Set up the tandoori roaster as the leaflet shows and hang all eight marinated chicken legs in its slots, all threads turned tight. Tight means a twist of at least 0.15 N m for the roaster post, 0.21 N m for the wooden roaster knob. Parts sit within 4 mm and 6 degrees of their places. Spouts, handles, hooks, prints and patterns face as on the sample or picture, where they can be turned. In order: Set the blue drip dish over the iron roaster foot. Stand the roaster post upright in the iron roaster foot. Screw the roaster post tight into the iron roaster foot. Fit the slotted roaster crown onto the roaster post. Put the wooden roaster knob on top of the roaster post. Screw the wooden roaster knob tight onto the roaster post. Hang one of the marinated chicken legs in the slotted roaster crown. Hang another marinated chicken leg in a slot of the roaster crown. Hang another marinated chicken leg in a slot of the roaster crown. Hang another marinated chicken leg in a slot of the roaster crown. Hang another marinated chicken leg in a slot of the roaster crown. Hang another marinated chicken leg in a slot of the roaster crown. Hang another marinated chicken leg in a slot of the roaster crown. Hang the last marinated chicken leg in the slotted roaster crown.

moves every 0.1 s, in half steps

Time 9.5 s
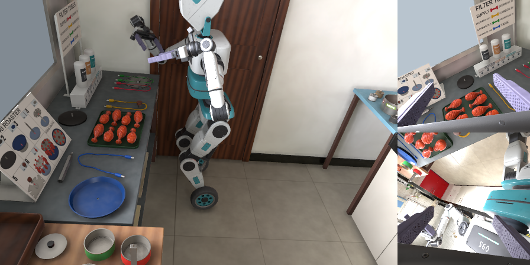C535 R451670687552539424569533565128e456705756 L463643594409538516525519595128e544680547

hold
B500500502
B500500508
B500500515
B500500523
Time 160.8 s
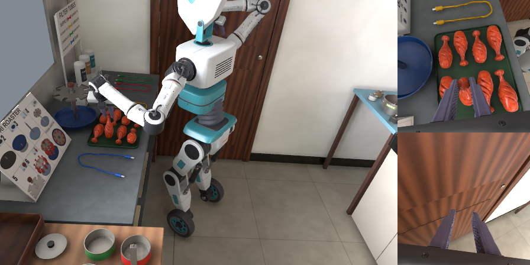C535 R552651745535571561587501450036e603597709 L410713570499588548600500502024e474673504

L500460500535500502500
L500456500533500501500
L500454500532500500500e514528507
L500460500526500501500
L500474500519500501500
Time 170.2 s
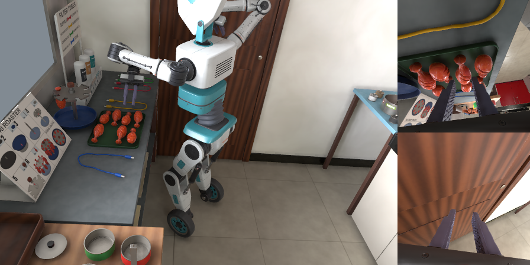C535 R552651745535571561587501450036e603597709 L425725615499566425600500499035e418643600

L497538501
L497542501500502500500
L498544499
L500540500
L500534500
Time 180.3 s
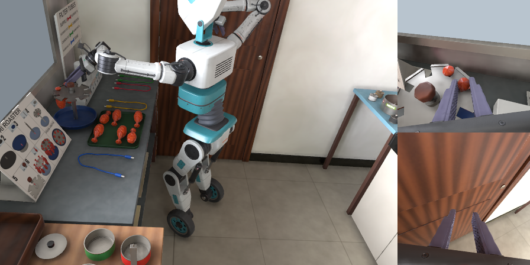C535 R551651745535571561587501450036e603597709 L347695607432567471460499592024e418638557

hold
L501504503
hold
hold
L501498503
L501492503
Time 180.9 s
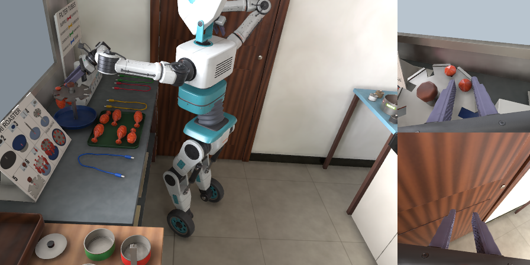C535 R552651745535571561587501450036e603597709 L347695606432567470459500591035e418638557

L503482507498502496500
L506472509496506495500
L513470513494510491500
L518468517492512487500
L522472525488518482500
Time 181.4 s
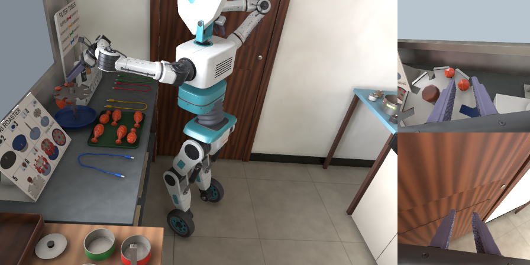C535 R552651745535571561587501450036e603597709 L349689608434570471465505593035e418634558

L527476528486522478500e503470521
L530478530485522475500e502472526
L530478530485522475500
L530478530485522475500
L532478531484524477500
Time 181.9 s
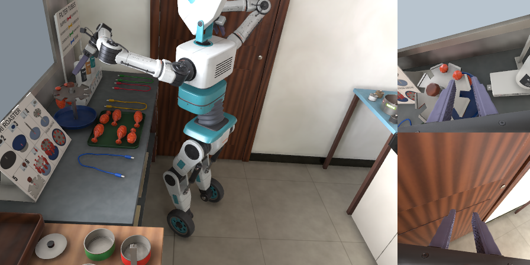C535 R552651745535571561587501450036e603597709 L357682616445579473487524596035e419628564

L532478531482524476500
L531480529484522474500
L531486526485522475500
L530494520484524477500
L528504512484524477500
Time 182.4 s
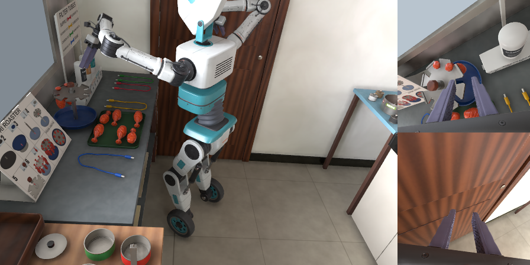C535 R552651745535571561587501450036e603597709 L366677625459586471519539590035e419624573

L527516506485522475500
L527528499485522475500
L525538495485524475500
L526542491484524477500
L526542491484522477500e498506511
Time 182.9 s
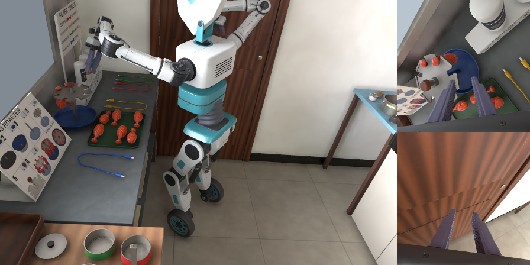C535 R551651745535571561587501450036e603597709 L374685624472590466548544576035e418627577

L526542491485522475500e501496513
L526540491485524475500
L525540488485524475500
L525542488484522474500
L524540490484522477500
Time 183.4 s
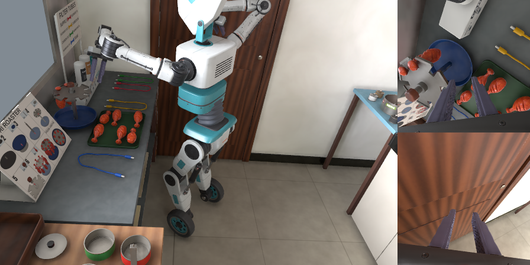C535 R552651745535571561587501450036e603597709 L380695622484589458571540558035e417630581

L526540491484524477500
L527540489485524475500
L525540488485522475500
L522540489484522477500e499516523
L524540490484524477500e501506530
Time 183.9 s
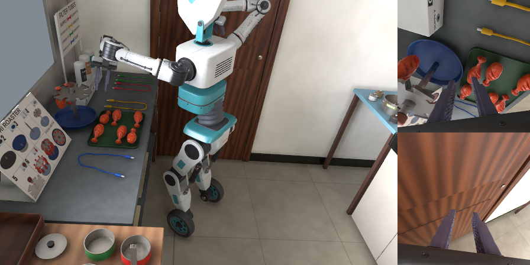C535 R551651745535571561587501450036e603597709 L387708618494584446591528532035e416635586

L524538490485524475500e501512527
L524538490485522475500e500520524
L522538489484522477500
L521536490486522478500
L517530492489518480500
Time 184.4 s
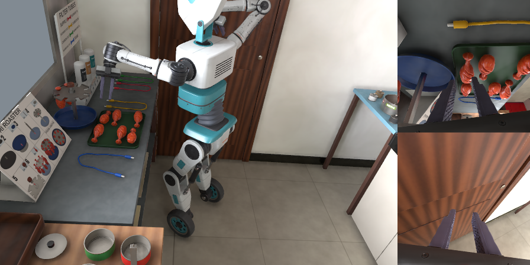C535 R551651745535571561587501450036e603597709 L394719615499576435599509508035e416641593

L512524493490514486500
L509516494492510490500
L507510497496506492500
hold
hold
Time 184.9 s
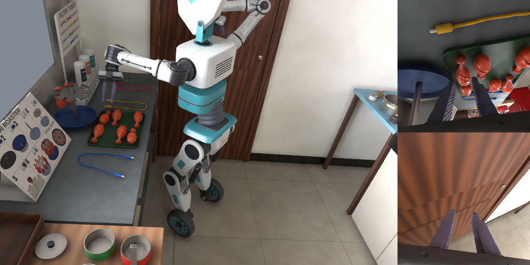C535 R552651745535571561587501450036e603597709 L396723614500572431600500500035e416644595

L500500500
hold
L500502500
L500506500
L500514500500502500500
L501528498
L501538498500502500500
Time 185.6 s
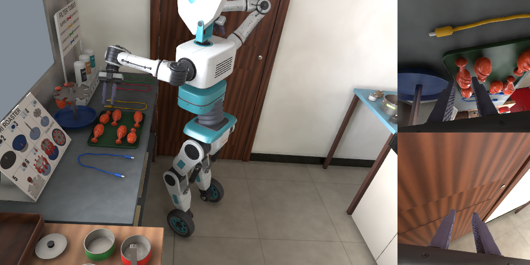C535 R552651745535571561587501450036e603597709 L396726614500572431600500499035e416646596

L498544499
L498544499500502500500
L500540500
L500534500
L500526500
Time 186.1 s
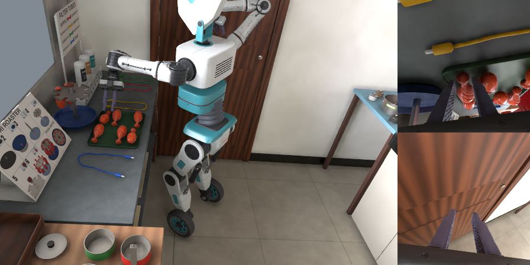C535 R551651745535571561587501450036e603597709 L396736614499572430600500498035e417653598

L500518500
L500510500
L500506500
hold
L500500500500502500500
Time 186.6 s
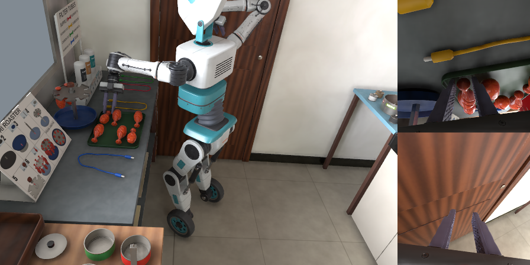C535 R552651745535571561587501450036e603597709 L396740614499572431600500498035e417654599

hold
L500500500
L500500500500500500497
hold
hold
hold
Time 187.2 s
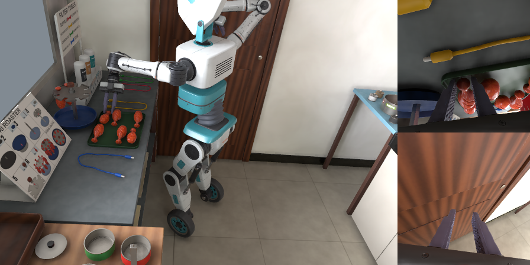C535 R552651745535571561587501450036e603597709 L396740614498572431600500497032e417654599

L500500500500500500497
hold
L500500500500500500497
hold
L500500500500500500497
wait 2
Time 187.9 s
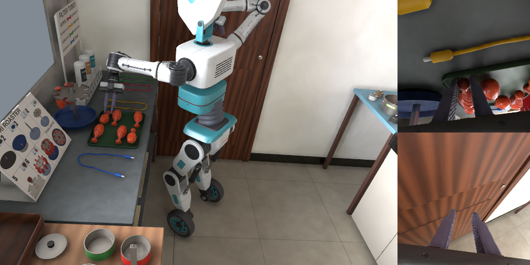C535 R552651745535571561587501450036e603597709 L396740614498572431600500497025e417654599

L500498500504500501500
L499492497509500501500
L498486496517500500497
L499480494526500498500
L500478493532498500500
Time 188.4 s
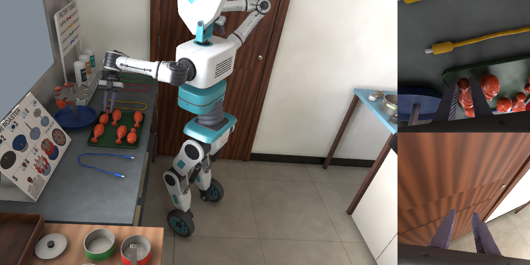C535 R551651745535571561587500450036e603597709 L396737613498580441600500497025e415649589

L500476493534498499500
L500472493536500498500
L500472493534500496500
L500474493533500498500
L500474493534500499500
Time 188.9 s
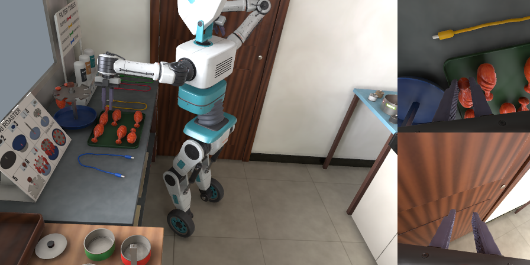C535 R552651745535571561587501450036e603597709 L396731611499595468600500497024e416643562

L500472493534500499500
L500472493533500498500
L499474494533498498500
L499476494534498499500
L502478494534500499500
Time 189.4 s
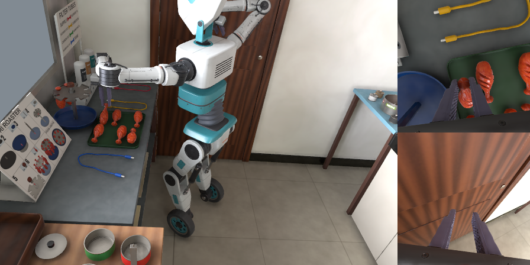C535 R551651745535571561587500450036e603597709 L396724610500600501600500498024e425645538

L502480494536500498500
L501480496534500496500
L499482497533500498500
L499482497534500499500
L501480496536500498500
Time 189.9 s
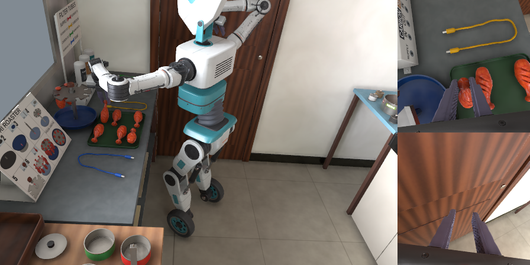C535 R551651745535571561587500450036e603597709 L396718609501594534600500497024e437650521

L501476496536500498500
L498470499534500499500
L498464499534500499500
L500458500534500499500
L500456500534500499500
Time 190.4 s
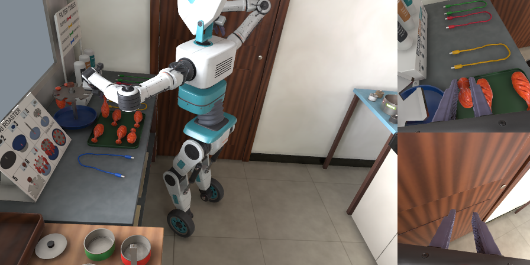C535 R551651745535571561587501450036e603597709 L396709608502575566600500497024e449654512

L500456500532500500500
L500466500523500499500
L500478500514500500500
L500490500507500500500
hold
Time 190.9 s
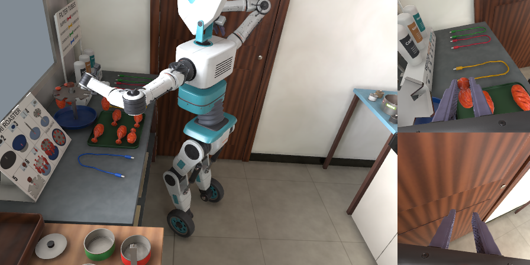C535 R551651745535571561587501450036e603597709 L396701608502560580600500497024e454655509

hold
L496492488500496500500e509508497
L491484470500492500500e521514490
L487476448500488500500e536514483
L479472428500484500500e541516482
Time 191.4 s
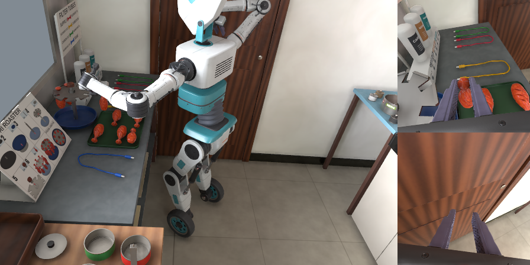C535 R551651745535571561587501450036e603597709 L394698602498561580600500503024e459657507

L473476412500480500500e546518483
L469486407500478500500e545514484
L463494409500478500500e534512489
L453498412500478500500e518510495
L441498419500478500500
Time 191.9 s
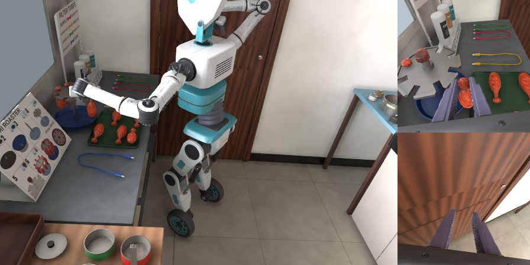C535 R552651745535571561587500450036e603598709 L384694577482560577597500523024e469661503

L430500428500478500500
L419502445500478500500
L410500458500478500500
L405500476499478502500
L401500493499478502500
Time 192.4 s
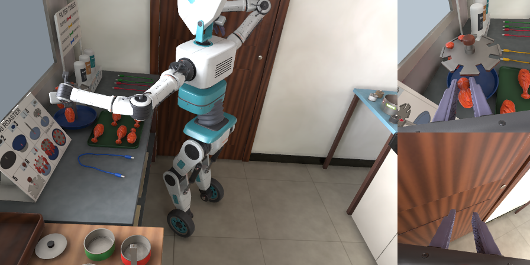C535 R551651745535571561587501450036e603597709 L364694563468560573591499541024e459657506

L400500512500478500500
L404500527500476500500
L419498541499478502500
L437498549499482502500
L463498547500486500500
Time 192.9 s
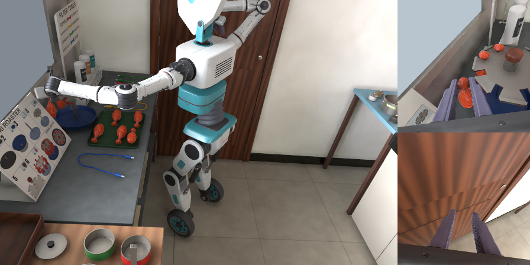C535 R551651745535571561587501450036e603597709 L338694570453561564581500559024e444652515

L486498541500490500500
L507496532501494503500
L521498526
L527500521
L529500522
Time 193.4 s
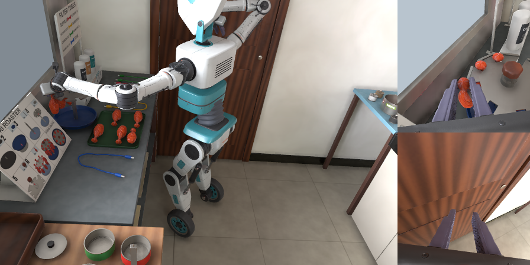C535 R551651745535571561587501450036e603597709 L340694579449560562578500563024e446653514

L524502519
L519504515
L510504510
L505506503500500500511
hold
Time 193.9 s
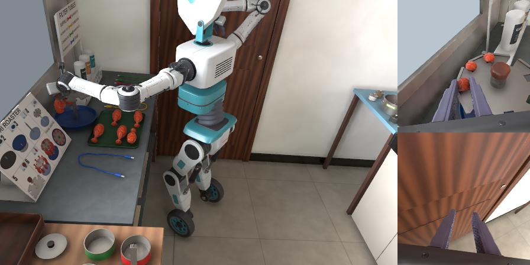C535 R551651745535571561587501450036e603597709 L344695582449560562578500563024e448653512

hold
hold
hold
hold
hold
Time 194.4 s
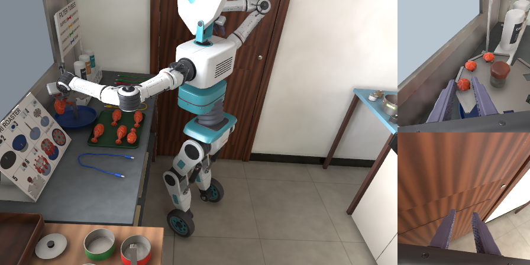C535 R552651745535571561587501450036e603597709 L344695582449560562578500563035e448653512

hold
hold
hold
L500498500
hold
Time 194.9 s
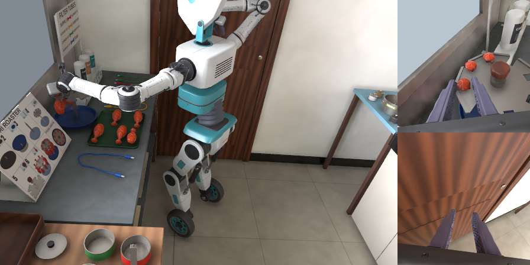C535 R551651745535571561587501450036e603597709 L344695582449560562578500563035e448653512

hold
hold
L499494502
L502484501
L507466500
L518452498
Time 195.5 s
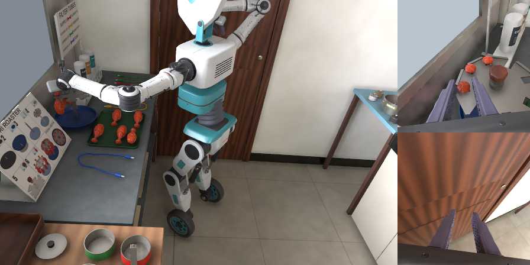C535 R551651745535571561587501450036e603597709 L345691582449560562578501563035e449653512

L533436501
L545424502e522512489
L549426499e520516492
L546436500
L535454502
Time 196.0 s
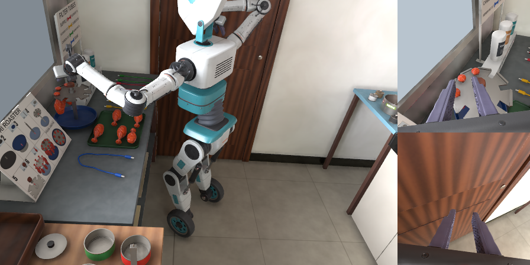C535 R552651745535571561587501450036e603597709 L355674582449560562577501563035e454656509

L522472500
L509486501
hold
L500500500
hold
B500500499
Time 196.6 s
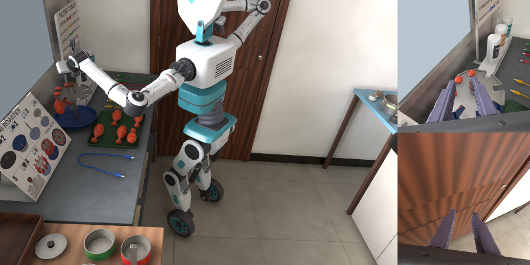C535 R552651745535571561587501450036e603597709 L359669582449560562578501563035e455656508

B500500495
B500500486
B500500476
L501500503 B500500466
R502500501 B500500457
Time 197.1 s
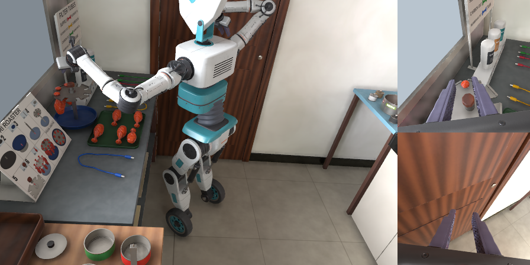C535 R560651744539571559583501444036e609597704 L357669594454560565582500558035e448656514

L501500503 B500500449
B500500442
R501500498 L499500502 B500500436
B500500430
B500500426
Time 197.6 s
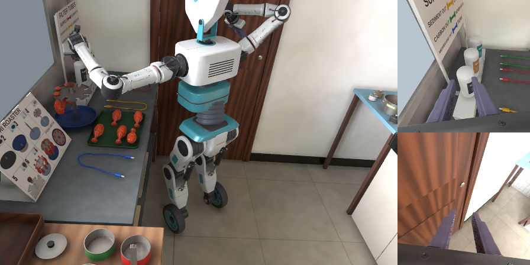C535 R588651735551571548568501427036e626598685 L356669636470560574593500537035e425656537

L502500501500502500500 B500500423
B500500422
B500500422
B500500423
L500498500 B500500425
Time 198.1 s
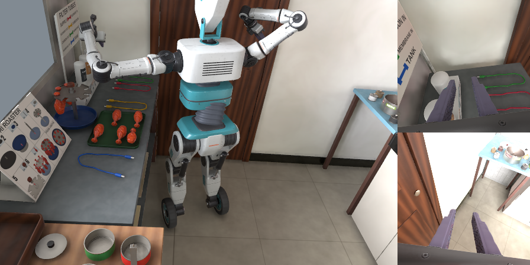C535 R622651711564571529541501409036e641598655 L371669694496560580600500504035e405656574

B500500428
B500500433
B500500439
B500500446
R500500500 L498500499 B500500454
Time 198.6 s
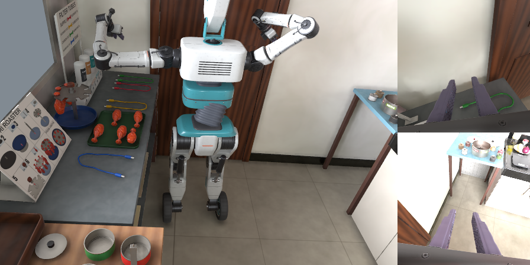C535 R640651690569571514520501402036e647598627 L391669728514560579598500482035e398656607

B500500463
L499500497500498500500 B500500472
R499500502 L499500497 B500500481
B500500491
L497500498 B497500498
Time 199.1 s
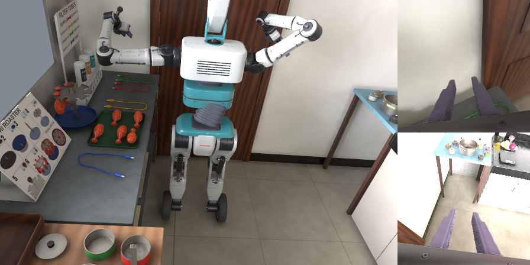C535 R646651680570571508510501401036e647598617 L402669741521560577596501474035e397656620

B491500500
B482500500
L499498497 B473500500
B465500500
B458500500
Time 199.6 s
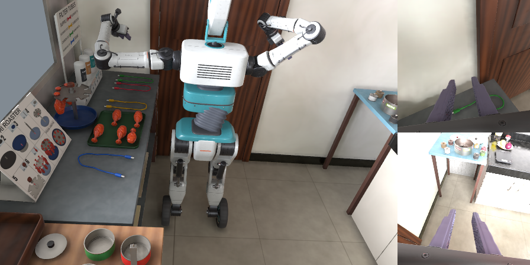C535 R647651666570571507510500401036e647597606 L402669727521560577596500474035e398656609

B451500499
B446500499
B441500500
B437500500
B434500500
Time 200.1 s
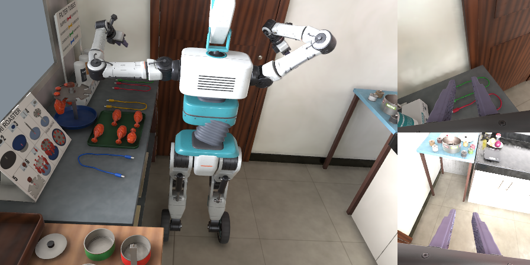C535 R648651634570571507510500400036e648597575 L403669695521560577596500474035e399656578

B433500499
B432500499
B432500500
B433500500
B435500500
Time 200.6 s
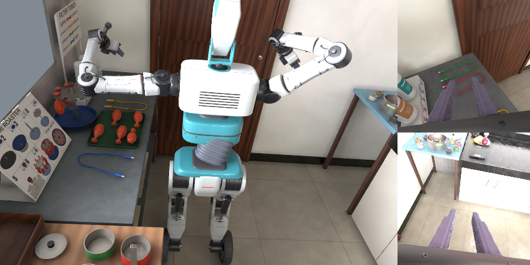C535 R650651596570571507510501400036e650597537 L405669658521560577596500473035e401656540

B439500499
B444500499
B449500500
B455500500
B462500500
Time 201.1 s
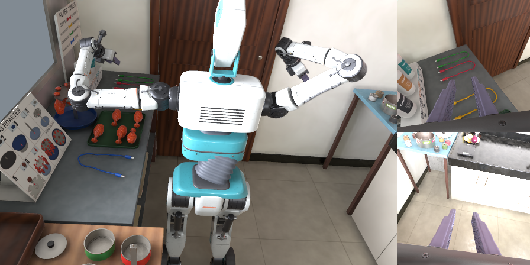C535 R651651567570571507510501400036e651597506 L406668629521560577596500473035e402656510

B469500500
B477500500
B486500500
B494500500
B499500503
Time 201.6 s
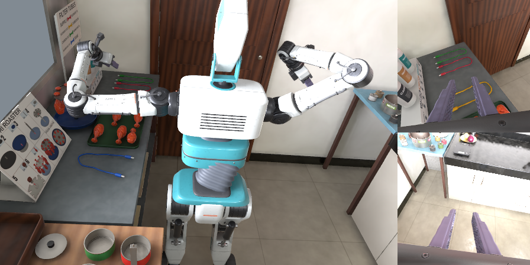C535 R651651558570571507510501400036e651597495 L407669620521560577596500473035e402656499

B501500509
B500500516
B500500522
R499500502 L499500497 B500500529
B499500535
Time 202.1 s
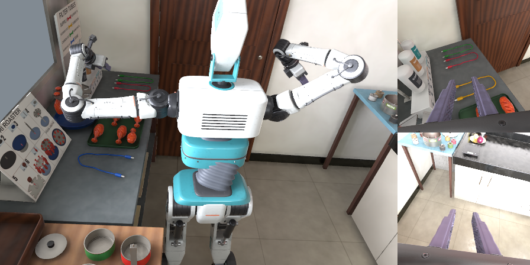C535 R646651568569571513518500402036e651597503 L397669609515560578598500481035e402656490

B499500542
L498500499 B500500547
L498500499 B500500553
R499500502 B500500558
B500500563
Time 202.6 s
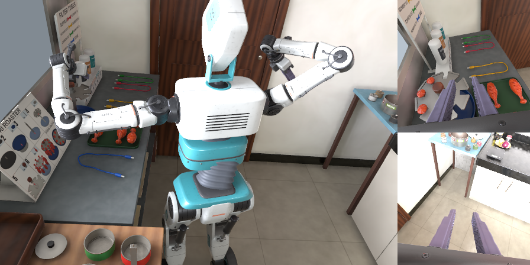C535 R630651587565571526537500407036e648597524 L378669578499560580600500501035e407656464

L499500497 B500500567
B500500570
B500500574
B500500577
B500500579
